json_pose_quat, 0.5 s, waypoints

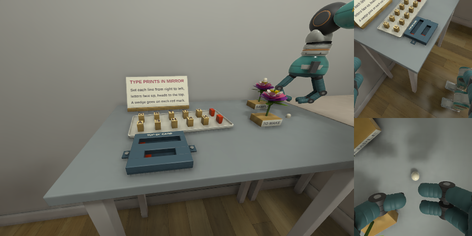R 483 -543 62, 0 1 -100, -68 -74 -1, 14, tips 0 -17 129, 12 14 130, -12 15 130. L 362 234 241, 28 -69 -67, -95 -32 -7, 126, tips 0 75 145, 12 -74 147, -12 -74 147. Base. Head -17 26. Camera 194 -27 209, 86 -26 -44, -29 -96 0
{"right": {"position": [0.483, -0.543, 0.062], "rotation": [0.004, -0.932, 0.363, 0.001], "gripper": 0.014, "thumb": [0.000, -0.017, 0.129], "index": [0.012, 0.014, 0.130], "middle": [-0.012, 0.015, 0.130]}, "left": {"position": [0.362, 0.234, 0.241], "rotation": [0.211, 0.735, -0.545, 0.344], "gripper": 0.126, "thumb": [0.000, 0.075, 0.145], "index": [0.012, -0.074, 0.147], "middle": [-0.012, -0.074, 0.147]}, "base": [0.000, 0.000, 0.000], "head": [-0.298, 0.453]}

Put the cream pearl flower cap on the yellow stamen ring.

{"right": {"position": [0.481, -0.546, 0.004], "rotation": [0.004, -0.932, 0.361, -0.001], "gripper": 0.015, "thumb": [0.000, -0.017, 0.130], "index": [0.012, 0.016, 0.131], "middle": [-0.012, 0.016, 0.131]}}
